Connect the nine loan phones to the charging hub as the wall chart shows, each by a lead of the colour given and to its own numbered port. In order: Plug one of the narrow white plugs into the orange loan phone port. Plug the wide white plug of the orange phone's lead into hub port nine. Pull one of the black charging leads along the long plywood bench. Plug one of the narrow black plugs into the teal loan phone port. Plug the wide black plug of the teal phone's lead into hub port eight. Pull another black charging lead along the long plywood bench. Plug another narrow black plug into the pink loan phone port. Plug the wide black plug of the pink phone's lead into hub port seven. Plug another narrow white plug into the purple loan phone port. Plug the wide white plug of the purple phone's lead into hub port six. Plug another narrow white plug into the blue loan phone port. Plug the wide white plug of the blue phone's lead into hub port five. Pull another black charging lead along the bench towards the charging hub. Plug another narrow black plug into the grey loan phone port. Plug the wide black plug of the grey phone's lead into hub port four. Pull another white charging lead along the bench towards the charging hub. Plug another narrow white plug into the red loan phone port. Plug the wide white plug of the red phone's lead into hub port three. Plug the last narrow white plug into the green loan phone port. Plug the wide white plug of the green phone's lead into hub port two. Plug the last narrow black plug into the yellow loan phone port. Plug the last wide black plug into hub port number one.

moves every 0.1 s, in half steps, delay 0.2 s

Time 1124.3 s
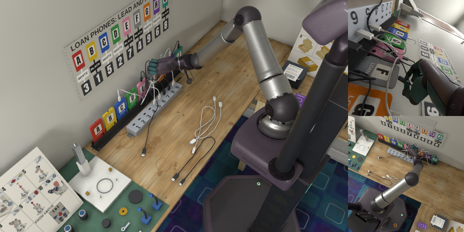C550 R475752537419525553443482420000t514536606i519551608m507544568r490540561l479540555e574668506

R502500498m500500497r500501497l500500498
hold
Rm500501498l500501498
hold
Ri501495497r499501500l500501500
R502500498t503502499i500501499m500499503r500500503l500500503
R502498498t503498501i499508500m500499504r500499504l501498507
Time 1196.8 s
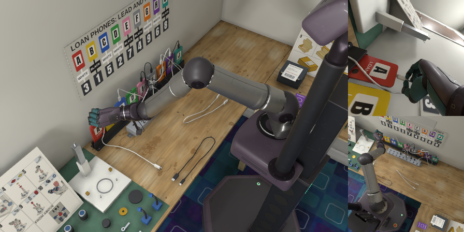C550 R419751460419525552443482420000t516539607i519552609m506543574r490540566l479539560e524669434

hold
R506514501t502506499i500498498
R506506501t503502498i501496497
R506502499t503505497i501493496m500500499r500500499l500500499
Rt504506495i502490494m500500497r500500497l500500497
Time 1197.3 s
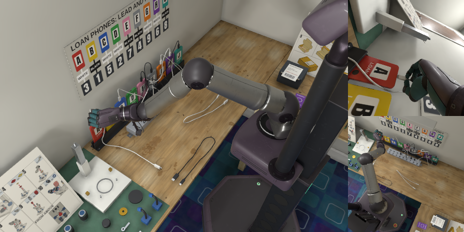C550 R419752459418525552443482420000t515542608i518555610m506543574r490540566l479539560e524670434

R506502499t503508495i502490494
Rm500500497r500500497l501500497
Rm500500497r500500497l501501498
Rm500500497r500500497l501501498
Rt503506497m500500497r500500497l500500498
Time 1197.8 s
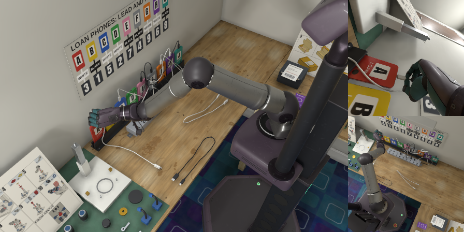C550 R419751459419525552443482420000t516543606i519552608m506543571r490540563l479540556e524669434

Rm500500497r500500497l500500498
Rm500500497l500500498
Rm500500497r500501497l500501498
hold
R504502499t502503498i501496497m500500501r500500501l501500500
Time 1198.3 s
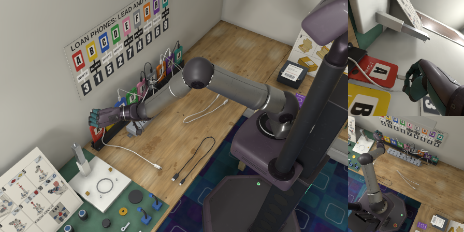C550 R419751459419525552443482420000t516543606i519552608m506543566r490540559l479540553e524669434

R504498499t502495500i500503499m500500505r500498503l501498503
Rt502489502i499509500m500500509r500499506l500498506
Rt502488503i499510500l500499504
R504494499t501491501i499509500
Rt500497499m500501502r500500502l500500502
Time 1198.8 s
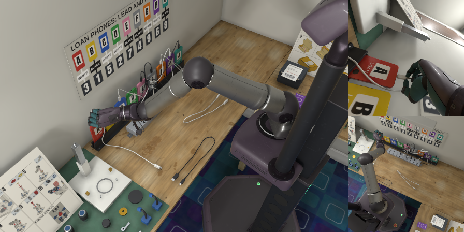C550 R419751459419525553443483420000t517536607i519558608m506543571r491539562l479539556e524669434

R504492499i500502500r500500502
Ri500499500l500500502
Ri500498500r500501501
hold
Rt500501500
hold
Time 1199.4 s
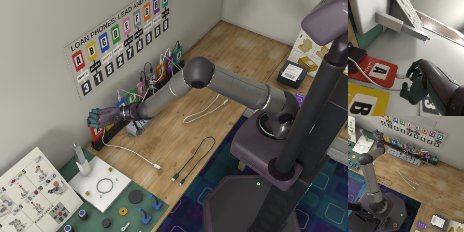C550 R419751459419525553443483420007t518531606i518563608m506544574r490540565l479539559e524668433

R502498498504500497500t500504500i500495500
R497496493513500491500t500504500
R494494489516500489500i501495500
R497494493511500494500t500502500i501495500
R500496498500500500500t500502500i501495500
R502498500493500505500t500498500i500495500
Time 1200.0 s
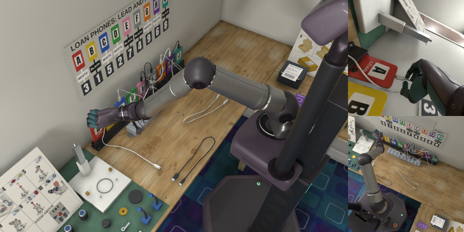C550 R418750458420525554442490419000t518535606i519558608m506544574r491540566l479539560e525667432

R505500505491500506500t500496500i500495499
R512500510491500508500i501495499
R515502515491500506500t500498500i501495499
R510504510t500502499i500499499
R505508505t500505498i500498498m500500498r500500499l500500499
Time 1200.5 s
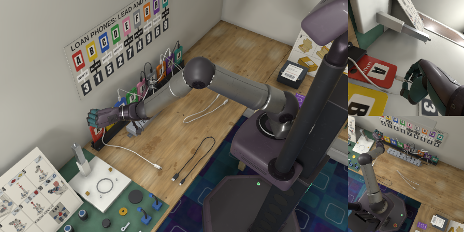C550 R419750459419525553443485419000t518533606i520550608m506544574r491540566l479539560e525668432

R502510500t501508497i501496497m500500497r500500497l501500497
R502512498i501495497m500500497
R504514499t501506498i501495497m500500497r500500497l501501497
R504518501i501495497m500500497r499500497l501500497
R504520499m500500497
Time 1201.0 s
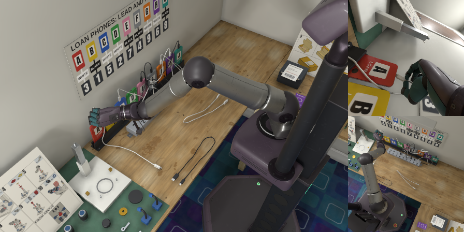C550 R419751460418525552443482420000t517537605i520549606m506544571r491540563l479539557e524669434

R504522499t501505498m500500497r500500497l500500498
R506522501m500500497l500500498
R509518504i498496499m500500497r500501497l500500498
R509510504m500500497l500501498
R507504505m500500497
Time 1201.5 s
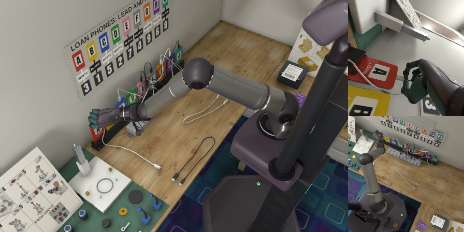C550 R418751459418524552443481420000t518538605i522548605m506544567r490540559l479539553e524670434

Rt501505498i500495497m500501498r500501499
Ri501494497m500501498l500501499
Rr500501499
Rr499501499l500501499
Rr499501499
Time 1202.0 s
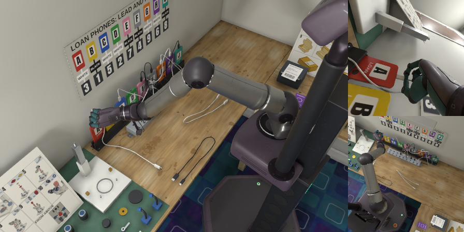C550 R419751459419525552443482420000t517539605i521548606m506545563r490542557l478541551e524669434

hold
R504500501t501502499i500498499m500499502r500500501l500499501
R504498501t501497501i499506501m500499506r500499503l501499503
Rt501493502i498513501m500498509r500498508l500499505
R504496501t501493501i498513501m500499506r500499505l500499505
Ri498511500m500500503l500499503
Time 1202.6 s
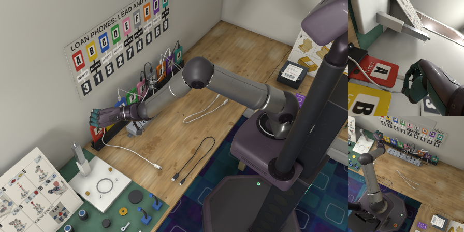C550 R419752459419525552443483420000t517539605i520550607m506544565r490542557l478541552e524669434

R504492499i499505500m500500502r500500502
Ri500500501m500500502l501500502
Ri500498500m500500502r500500502
Ri500498500m500500502r500500502
Rr500500502l500500501
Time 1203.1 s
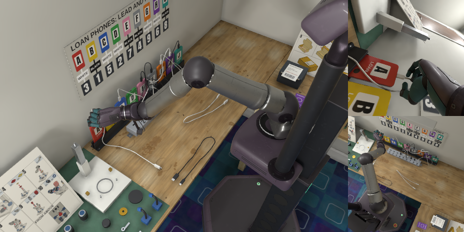C550 R419751460419525552443483420006t518532606i518564608m506543572r490540564l478540557e524668434

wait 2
R522492488t499495501i499505500l501499501
R542486476500500498500t499495500
R568486461491498487500
R584494451482494471500i500501500
R592506450473490452500t500499500
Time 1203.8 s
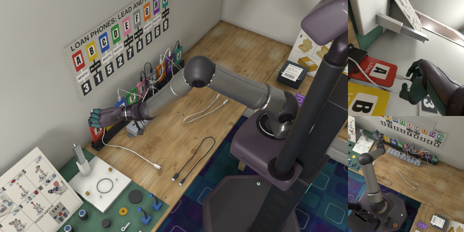C550 R422750458419525552443483420011t517528607i517566608m506543574r490540566l479539560e525667433

R593516452466486439500
R587526457462486432500
R580530462462486430500
R571532468462488432500e538470582
R563530476466490437500e525486575
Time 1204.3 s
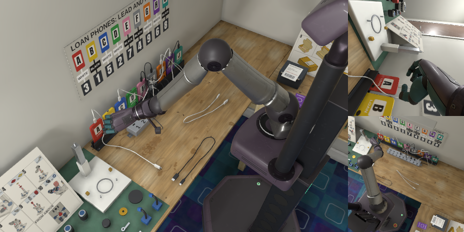C550 R439753447428558539444486419013t517526606i517567608m506543574r490540566l479539560e537651436

R555530479468492439500e509500549
R553534480468492439500
R555540479467492435500
R561548476464492430500
R565552475463492426500
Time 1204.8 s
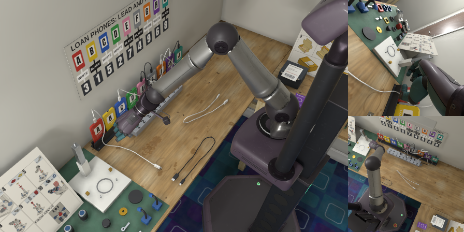C550 R452761440459590516445490417013t517526606i517567608m506543574r490540566l479539560e542648449

R566556475463494424500
R566560475463494422500
R568564471463496422500
R568568471463496426500
R562568472471498443500
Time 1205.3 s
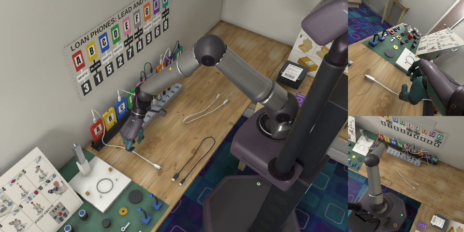C550 R466772434507599490446495416013t517526606i517567608m506543574r490540566l479539560e532658446

R552562476480498461500
R535544483
R520522490
hold
hold
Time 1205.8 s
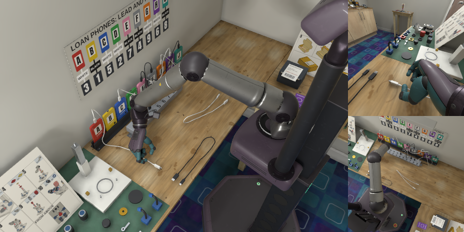C550 R479785428544586473447500415013t517526606i517567608m506543574r490540566l479539560e522675447

hold
hold
R518506511t500502499i500498499
R535512522t500504499i500496499m500500499r500500498l500501499
R548518529t500501500i500499500m500501500r500499500l500501500
R555518532t501504499i501497499m500500499r500500499l500500499
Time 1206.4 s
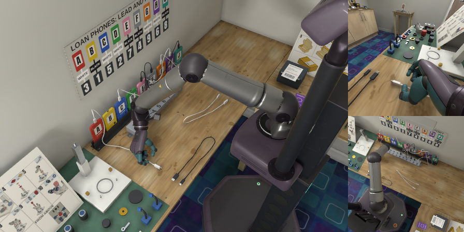C550 R480786427544585472447500415013t517527606i517567608m506543574r490540566l479539560e522676447

R555520532t500499500i500499500m500500501r500500501l500500501
R553520531t500502499i500496499m500500499r500501499l500500499e506500529
R539524521t500499500i500499500m500500501r500500501l500500501
R520526508t500503499i500497499m500500499r500500499l500500499
R503520493t500500501i500502501m500500501r500500501l500500501
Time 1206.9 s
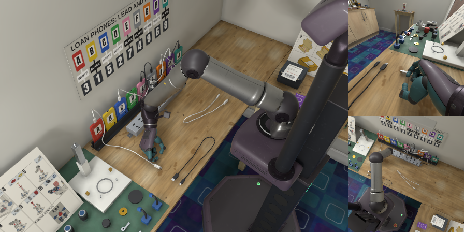C550 R490790434544585472447500415008t517530605i518563607m506543574r490540566l479539559e523675452

R490512480
R484504470500502500500
R482502469
R482500469
R481498467
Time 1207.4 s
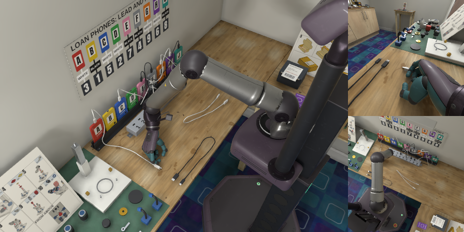C550 R491794433544585472447500415008t517530606i518564608m507543574r490540566l478539560e522677452

R481498467
R484498468
R490498478
hold
R499498496
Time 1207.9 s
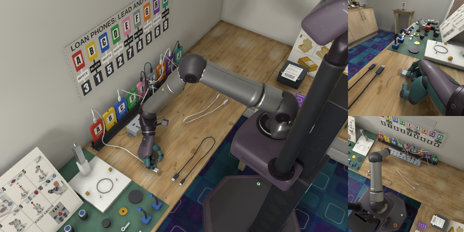C550 R487794426544585472446500416008t517530606i518564608m506543574r490540566l478539560e521678449

hold
hold
hold
R497500494
R491500487
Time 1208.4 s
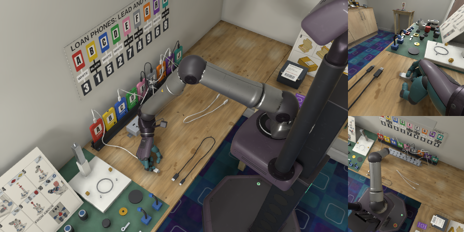C550 R486794424544585472446500416008t517530606i518564608m506543574r490540566l478539560e521678448

R491502483
R491502485
R494504489
R496506491
R498508492
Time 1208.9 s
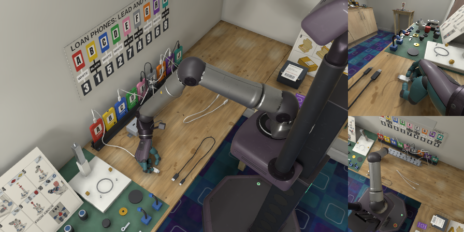C550 R484795422544585472446500416008t517530606i518564608m506543574r490540566l478539560e520679447

R499510494i499501501
hold
R502510500i498503503
R502510502i498504504
Ri498505504
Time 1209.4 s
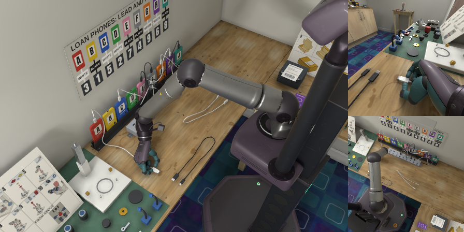C550 R483795421544585472446500416006t517530606i518561605m507543574r490540566l478539560e520680446

Ri498506505
Ri498507506
Ri498508506
Ri497509507
R502508502t500496500i497514507
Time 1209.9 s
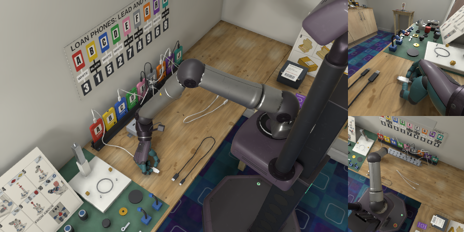C550 R483796421544585471446499416006t517530606i518561605m507543574r490540566l478539560e519681446

R505506503i497514506
R501492504i499506501
R493484505
R487476509
R484468511i500498499
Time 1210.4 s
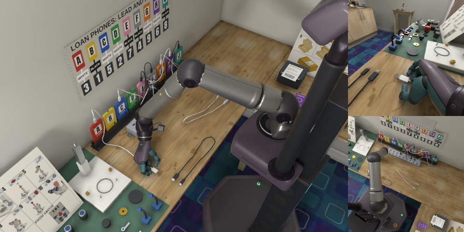C550 R483796421544585472446500416015t517527606i516572610m507543574r490540566l478539560e520681446

R484464513i501496498
R484462513i501496498
R486468511
R493478505
Ri500499500
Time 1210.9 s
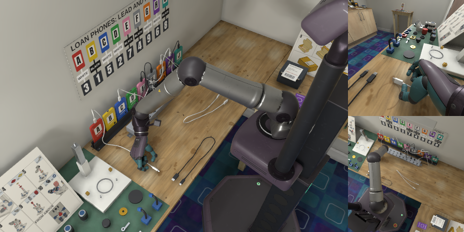C550 R479790424544585472446500416014t517526606i517569608m507543574r490540566l478539560e520679446

hold
hold
hold
R508498498500522500500
R512498498500544500500
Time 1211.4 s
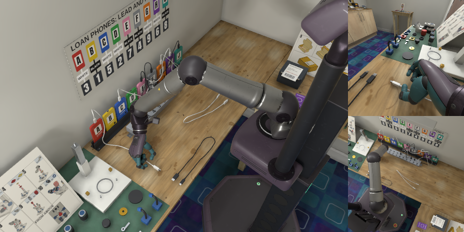C550 R478788424544585472446500416014t517526606i517568608m507543574r490540566l478539560e521677446

R516496497500566500500e530448527
R516496497500576500500
R518496497500580500500
R518496497500582500500
R520496496500582500500
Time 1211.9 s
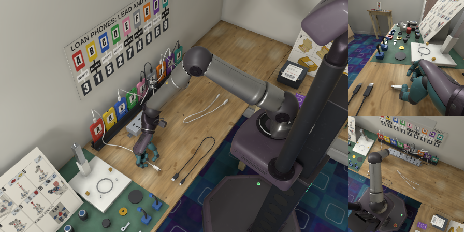C550 R480788423531585458420500440014t517526606i517568608m507543574r490540566l478539560e525670449

R520496496500582500500
R521498494500582500500e518468486
R522498496502582498500e509472449
R521500494502584498500e500478414
R520500496502584500500e498484393
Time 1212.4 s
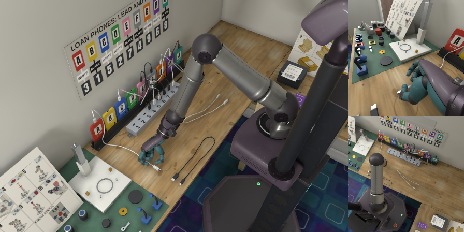C550 R482787421503585447400499493014t517526606i517568608m507543574r490540566l478539560e531661453

R518498497502584502500e499488378
R516496499502584502500e504492371
R518496497502584502500e511496366
R517496495502584502500e521498364
R517496493502584502500e529500364
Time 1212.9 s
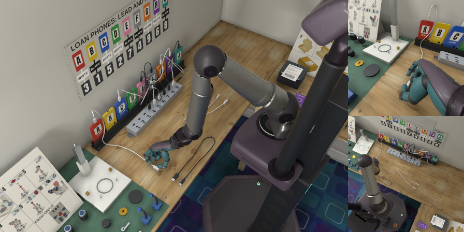C550 R484787420475585454413501549014t517526606i517568608m507543574r490540566l478539560e531658434

R515494491502584502500
R514494489500584502500
R514494487500584502500
R514496487500584502500
R513496485500584502500
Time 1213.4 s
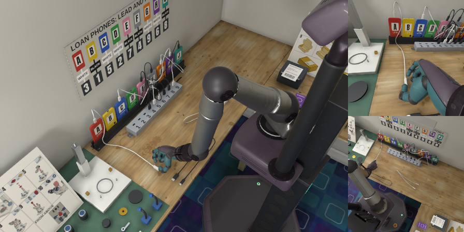C550 R487787420454585476455500589014t517526606i517568608m507543574r490540566l478539560e537657409

R513498485500584500500
R514498487500584500500
R512498488500584500500
R512498490500582500500
R512498488500582500500
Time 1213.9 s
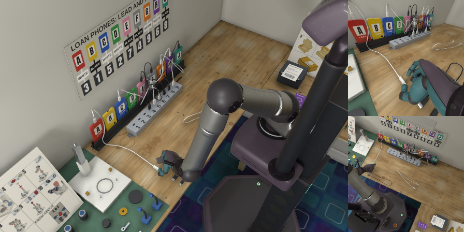C550 R489786419448585506511500599014t517526606i517568608m507543574r490540566l478539560e539660399

R512498490500576498500
R509498492500556498500
hold
hold
R502498500
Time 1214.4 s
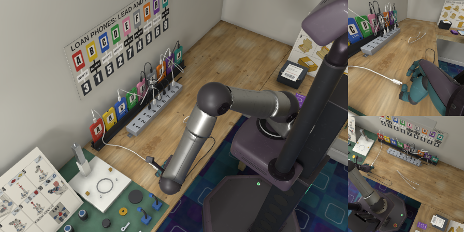C550 R492786418458585530558500582014t517526606i517568608m507543574r490540566l478539560e533666402

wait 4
R500500502
hold
hold
R504506520t500501500i500499499
R508512539t500503499i501496498m500500499r500500499l501500499
R511518555t500501500i500499500m499500500r500499500l501500500
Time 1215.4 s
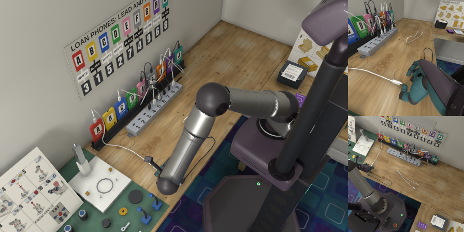C550 R491786418459585531560500580014t517526606i517568608m507543574r490540566l478539560e532667403

R511520559t500503499i500497499m500500499r500500499l501500499
R512520561500502502500t500502501i500499501m500500501r500500501l500499500
R511520557t500501500i500498500m500501500r500500499e492508510
R508524541t500499501i500501501m500500501r500500501
R502524520500500500500t500502499i500497499m500500499r500500499l500500499
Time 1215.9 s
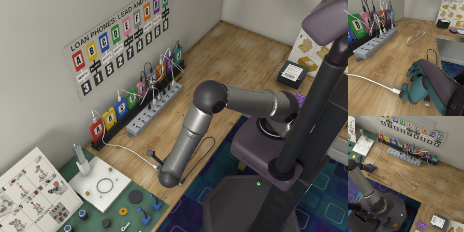C550 R493789427458585532560500580009t517529606i518564607m506543573r490540566l479539559e531667406

R493520497t500500501i500500501m500500501r500500501l500501500
R486512482
R483506473
R480502469
R478500470
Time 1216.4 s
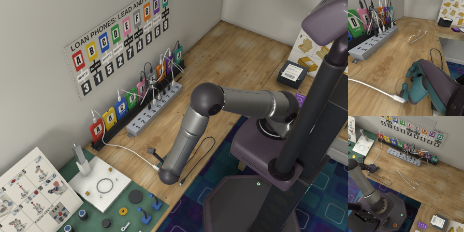C550 R492794431458585532561500580008t518530606i518564608m506543574r490540566l478539559e529670406

R478498470t500500499
R480498471
R480498471
R488498480
hold
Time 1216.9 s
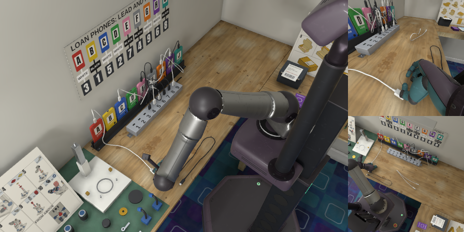C550 R488794425458585532561500579009t517530606i518564608m506543574r490540567l478539559e528673405

R499498496
hold
hold
hold
R494502489500522500500
R488502478500542500500
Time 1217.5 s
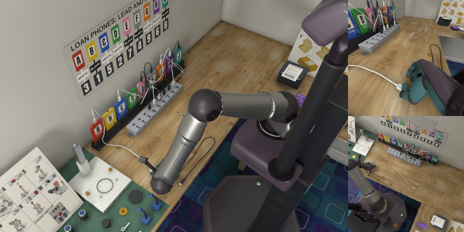C550 R486794422458585532561500580009t517530606i518564608m506543574r490540567l478539559e527674404

R485504474500542500500e481544498
R490504480
R493504487
R496508491t500499501
R497508493
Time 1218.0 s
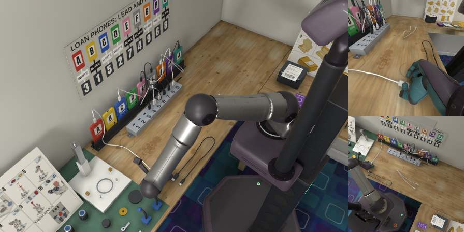C550 R484795419465585539575500566008t518530606i518564608m506543574r490540567l478539559e525680404

R497510494t499498502
R499510496t498497503
R500512498t497496503
Rt497495504
Rt496494504
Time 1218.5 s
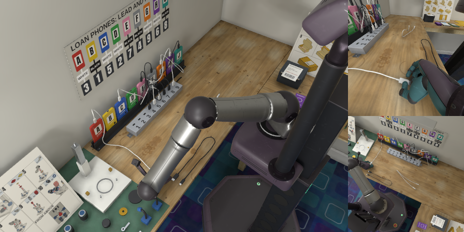C550 R483795418466585540576500565005t520533604i518564608m506543574r490540567l478539559e524682403

Rt495493505
Rt495492505
Rt494491505
Rt494490505
Rt493486506i500503500
